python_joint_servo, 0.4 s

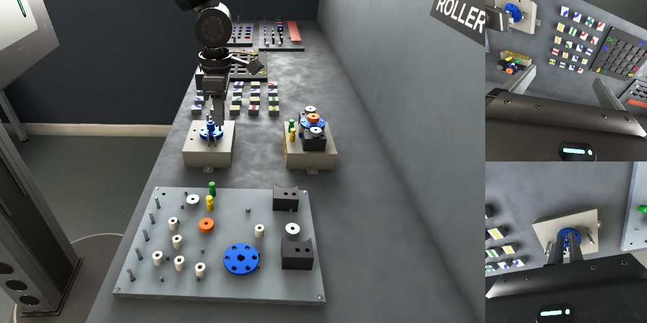R joints 108 -6 -126 84 -54 22 6, 536 -6 80, 0 0 -100, -9 -100 0, 12. L joints 132 15 -131 76 -74 46 143, 590 229 332, 0 0 -100, 0 100 0, 110. Torso joints 759. Base. Camera 573 -646 449, 2 79 -62, 100 -3 -2
right.servo_j([1.879, -0.102, -2.196, 1.459, -0.941, 0.378, 0.101])
right.gripper.move(0.012)
left.servo_j([2.312, 0.258, -2.282, 1.335, -1.297, 0.799, 2.496])
left.gripper.move(0.110)
torso.move(0.759)
base.move(0.000, 0.000, 0.000)

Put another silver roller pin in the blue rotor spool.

right.servo_j([1.995, 0.017, -2.129, 1.645, -0.989, 0.388, 0.138])
left.servo_j([2.311, 0.255, -2.283, 1.332, -1.297, 0.801, 2.496])
